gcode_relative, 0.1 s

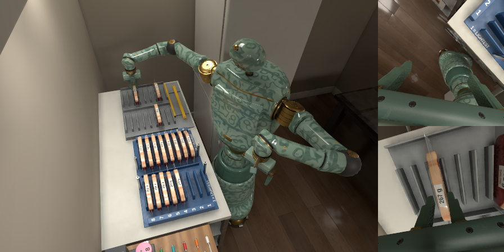R 248 -727 108, 0 0 -100, -86 51 0, 26. L 343 275 245, 0 0 -100, 0 -100 0, 110. Base. Camera 940 475 1131, -49 -48 -72, -70 71 0

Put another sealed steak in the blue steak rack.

T1 G91 G1 X0.1 Y-0.1 Z-2.6
